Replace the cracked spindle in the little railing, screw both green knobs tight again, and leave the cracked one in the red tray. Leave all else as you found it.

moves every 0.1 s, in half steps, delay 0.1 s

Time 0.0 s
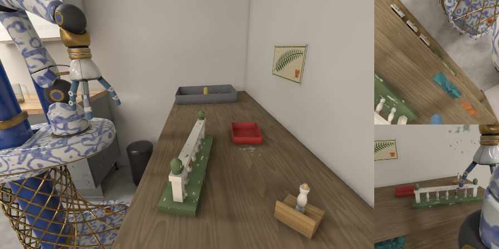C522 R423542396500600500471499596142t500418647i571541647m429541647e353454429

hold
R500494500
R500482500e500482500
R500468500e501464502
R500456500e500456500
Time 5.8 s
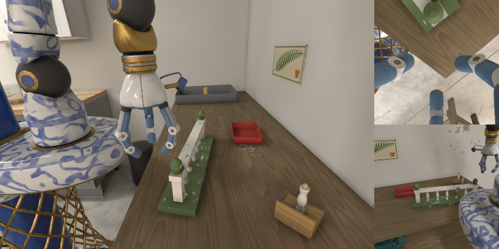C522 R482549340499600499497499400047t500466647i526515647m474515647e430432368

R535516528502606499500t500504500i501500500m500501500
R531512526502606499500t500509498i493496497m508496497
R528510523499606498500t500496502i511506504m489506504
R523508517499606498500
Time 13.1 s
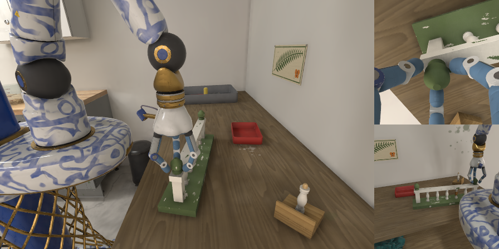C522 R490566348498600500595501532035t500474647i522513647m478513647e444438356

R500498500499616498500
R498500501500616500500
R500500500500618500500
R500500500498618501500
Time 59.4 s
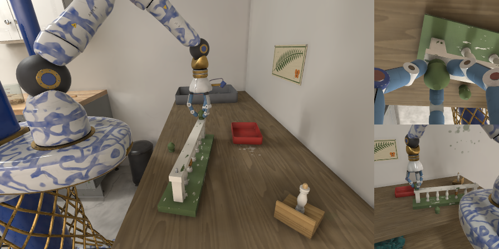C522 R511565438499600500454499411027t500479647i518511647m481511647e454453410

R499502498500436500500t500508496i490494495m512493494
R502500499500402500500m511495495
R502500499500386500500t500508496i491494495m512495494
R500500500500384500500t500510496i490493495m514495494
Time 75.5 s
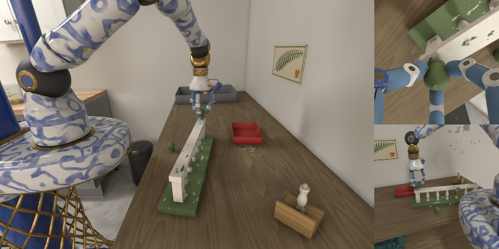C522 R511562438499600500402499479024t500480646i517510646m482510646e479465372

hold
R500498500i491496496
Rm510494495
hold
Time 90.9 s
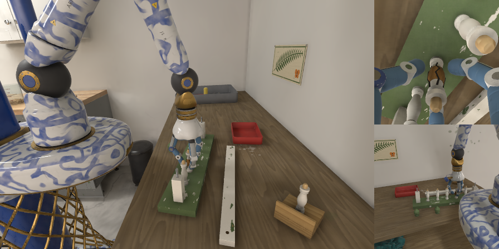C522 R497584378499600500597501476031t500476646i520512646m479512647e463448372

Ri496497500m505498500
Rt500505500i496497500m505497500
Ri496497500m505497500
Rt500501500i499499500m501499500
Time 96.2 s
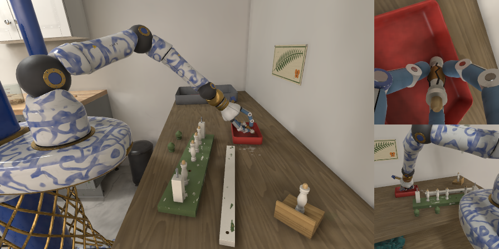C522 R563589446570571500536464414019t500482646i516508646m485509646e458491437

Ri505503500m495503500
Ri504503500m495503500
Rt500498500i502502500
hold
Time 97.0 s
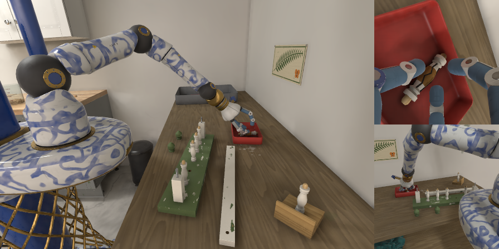C522 R563589446570571500536464414031t500476646i521511646m479512646e458491437

R492472499
R486442499
R478416496497496508500
R475402487492490515500
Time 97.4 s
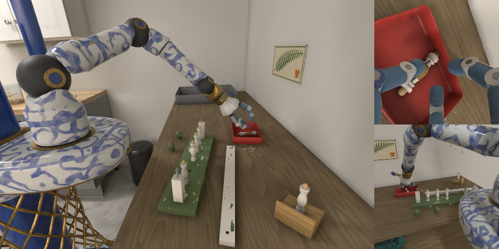C522 R560578446569572500538464415031t500476646i521511646m479512646e456480434

R482404455490488519500
R489422420490486522500
R499454392488484523500e547424364
R507482377490484525500
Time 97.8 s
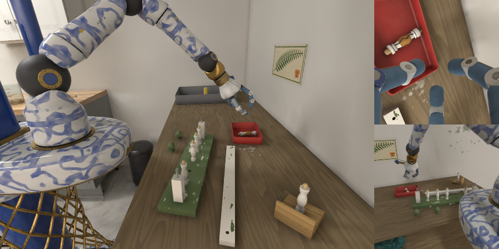C522 R557562434559580501550464421031t500476646i521511646m479512646e459463419

R512494370491486526500
R511498369493486525500
R509498370493486525500
R511498372494486526500
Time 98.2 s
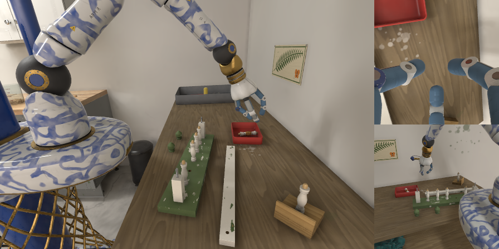C522 R559561407544590501564469430031t500476646i521511646m479512646e469456390

R511498372495486528500
R511498372497486527500
R509500373497488527500
R508502374497488527500
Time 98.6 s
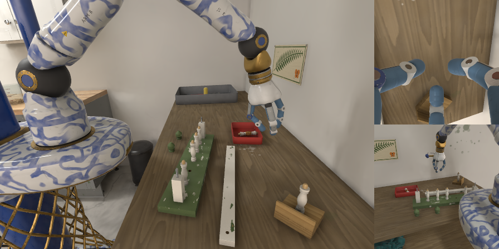C522 R561561379525597501577481439031t500476646i521511646m479512646e474459368

R506506376497488527500
R503512375495488525500
R503516381497490524500
R499518389497492521500
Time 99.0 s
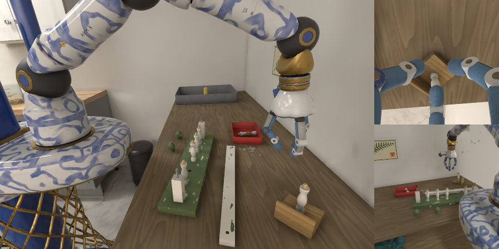C522 R562563349504600501585497447031t500476646i521511646m479512646e482475352

R498518409
R499512432
R498504464
R500502487
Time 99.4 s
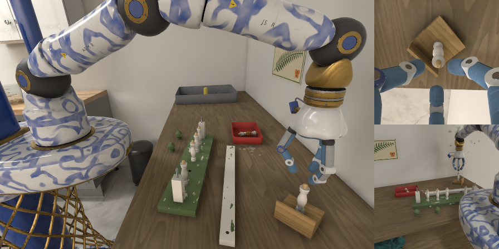C522 R561566334499600500586501448031t500476646i521511646m479512646e484483346

R500500500
hold
R501502502
R504522505
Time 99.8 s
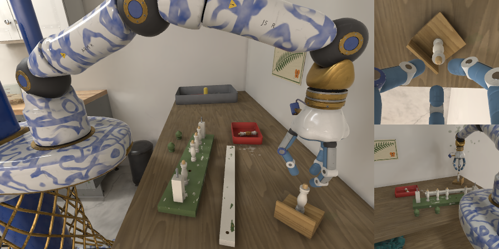C522 R562566334499600500586501448031t500476646i521511646m479512646e484483346

R504544507
R504558505
R501562502
R500558500500500500500
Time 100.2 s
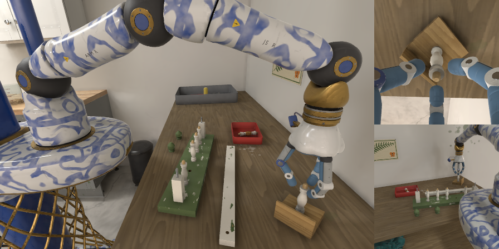C522 R562576335499600500586501448031t500476646i521511646m479512646e486488347

R500546500
R500524500e502516493
hold
hold
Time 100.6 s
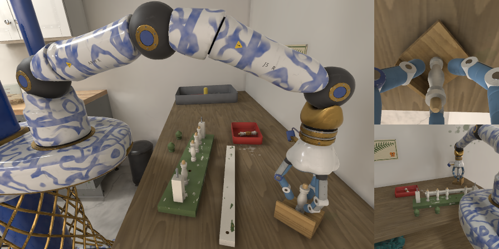C522 R562584335499600500586501448031t500476646i521511646m479512646e487493346

R500498500
Rt500502500i498499500m502499500
Rt500508500i496498500m507496500
Rt500509500m508495500
Rt500504500i496498500m504498500
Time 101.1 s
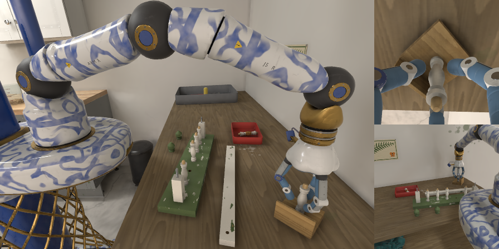C522 R562584335499600500586501448025t500481646i519510646m482510647e487493346

Rt500503500i496498500m504498500
Ri496498500
Ri498499499m502499499
Rt500505497i494497496m507496496
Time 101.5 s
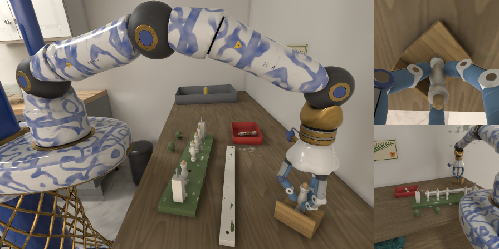C522 R562584335499600500586501448016t500484647i515509647m486508647e487493346

Rt500509495i489494493m512493493
Rt500510495i488493493m513492493
R500496500m512493493
R500480500
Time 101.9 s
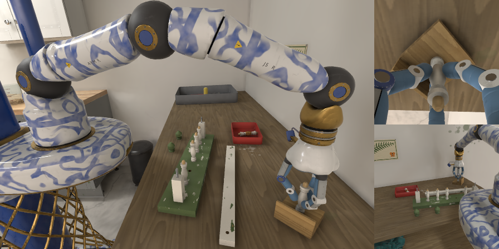C522 R562584335499600500586501448013t500486645i514508645m488507646e487493346

R500458500
R498430501
R497410503500498500500
R479398513501494502500
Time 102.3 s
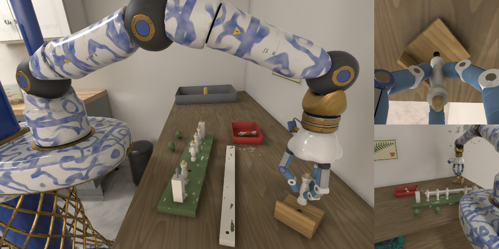C522 R562572335499600500586500448013t500486645i514508645m488507646e485485346

R458400528501490502500
R430430547500488500500
R408466561500488500500
R396488569501488502500
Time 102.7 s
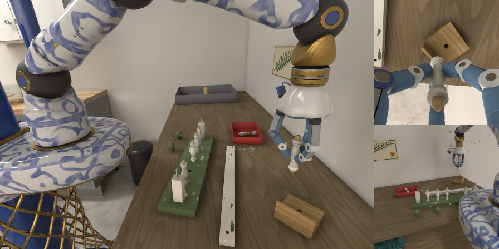C522 R551555342500600499589500455013t500486645i514508645m488507646e472462349

R393496572503488503500e433422518
R391500573501488504500e435432519
R393500572500486503500
R394500573501486502500
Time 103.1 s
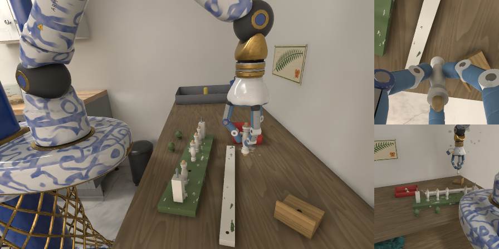C522 R527554358500600499593500464013t500486645i514508645m488507646e458446355

R394504573503488503500
R397516571503488503500
R406534566501488502500
R433562548501492502500
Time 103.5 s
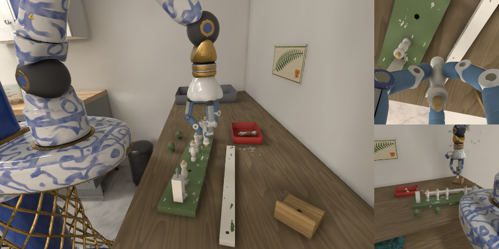C522 R505557373500600499596500473013t500486645i514508645m488507646e446438362

R463582527501494502500
R485578510
R494558502
R497532500
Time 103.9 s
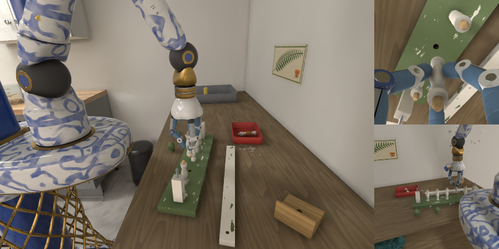C522 R497572378499600500597501477013t500486645i514508645m488507646e456443363

R500512500
hold
hold
R499512498
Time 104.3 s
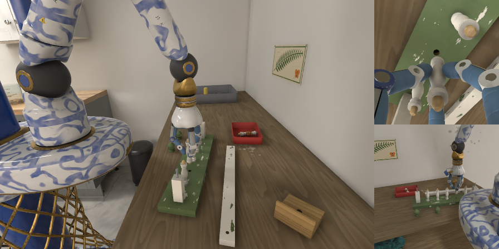C522 R497575378499600500597501477013t500486645i514508645m488507646e457444363

R497526497
R499528498
R500522500
R500518500
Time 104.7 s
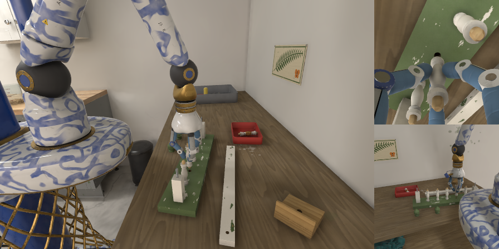C522 R497580378499600500597501477013t500486645i514508645m488507646e461447364

R500514500
R500514500
R500514500
R500510500
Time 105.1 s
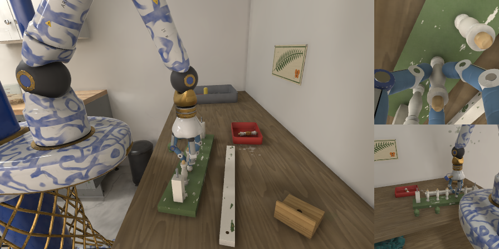C522 R497584378499600500597501477013t500486645i514508645m488507646e463449364

hold
Ri489494495
R500500500
Rt500507497i492496497m508494496
Rt500502499i497499499m503498499
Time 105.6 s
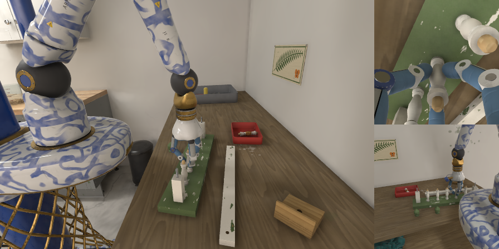C522 R497584378499600500597501477013t500486645i514508645m488507645e464449364

Rt500499500i501500500m499500500
Rt500499500i501500500m499501500
Rt500498500i502501500m499501500
Rt500498500m498501500
Rt500494500i505503500m495503500
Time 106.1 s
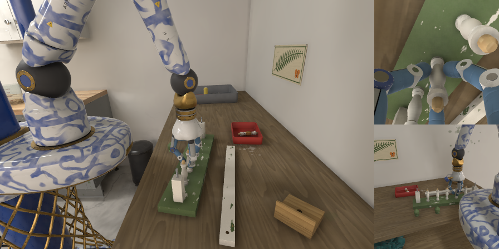C522 R497584378499600500597501477018t500484646i516509646m486508646e464449364

Rm495503500
Rt500495500m495502500
Rt500497501i501501501
hold
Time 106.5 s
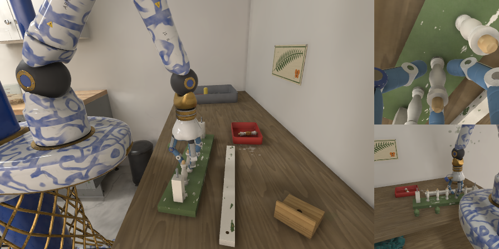C522 R497584378499600500597501477029t500478646i520511646m481511646e464449364

hold
R500468500t500494500i505503500m494504500
R502434499t500488500i510506500m490507501
R507410496t500484500i515509500m485509501
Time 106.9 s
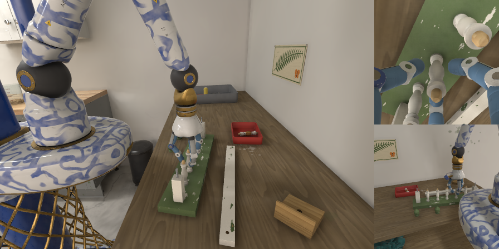C522 R497577378499600500597501477039t500472647i524514647m476514646e458445363

R525408492t500482500i516509500m484509500e443466483
R560438480t500488500i512507500
R594478469
R609512464
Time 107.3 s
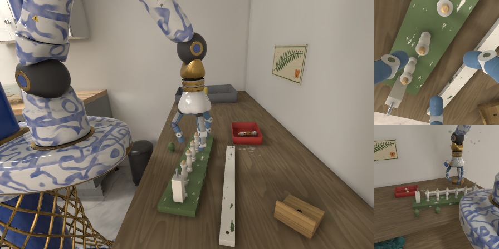C522 R509564374499600500597501477074t500455647i539522647m461522647e455443359

R605534465498500501500
R580560473
R555582481
R528578489
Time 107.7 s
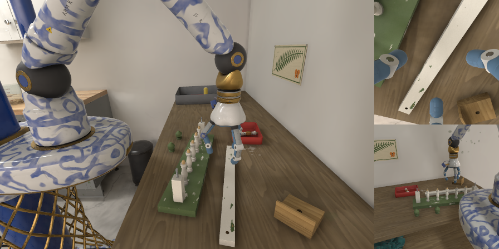C522 R527576368497600500597502477076t500454647i540523647m460523646e471457356

R507562496
R500536500500498497500
hold
R500500500499500498500
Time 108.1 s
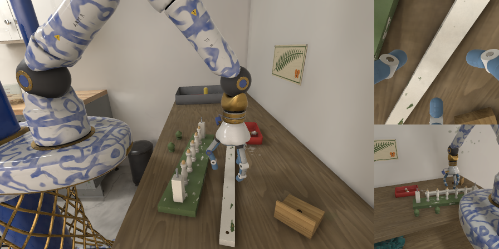C522 R528585368499600500597501477076t500454647i540523647m460523646e475462355

hold
hold
R500522503
R500542506
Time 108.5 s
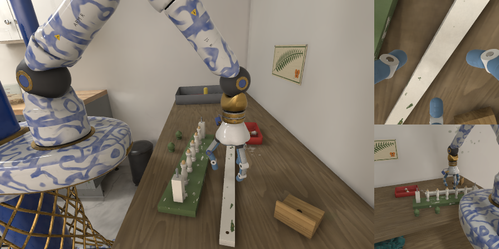C522 R528586368499600500597501477076t500454647i540523647m460523646e476463356

R501548504
R500542503
R500524500
hold
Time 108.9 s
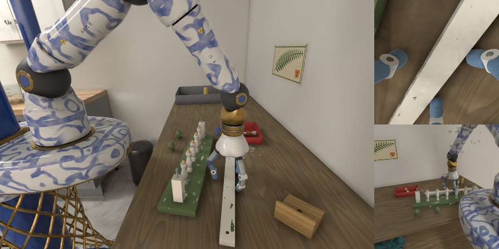C522 R528595369499600500597501477076t500454647i540523647m460523646e480469357

hold
R500500500
Rt500511500i494497500m506497500
Rt500523500
Ri491495499
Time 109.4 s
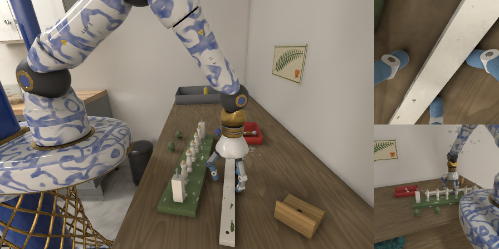C522 R528595369499600500597501477064t500464647i536521647m464521646e480469357

Ri496498499
Ri499499500
Rt500505498i501499500
Rt500507498i502499501m502497500
Rt500508497i503498501m502496500
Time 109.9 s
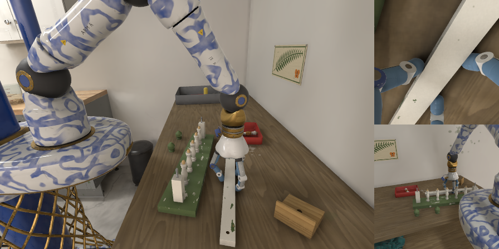C522 R528595368499600500597501477053t500476647i534521647m466521647e480469357

Rt500509497i503497501m502495500
Rt500509497i503496500m502494500
Rt500509497i502495500m502492500
hold
hold
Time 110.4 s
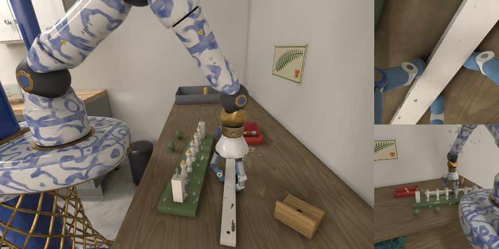C522 R528595368499600500597501477053t500477647i535521647m466521647e480469357

R500484500e492492491
R500464500
R499444498
R498426501
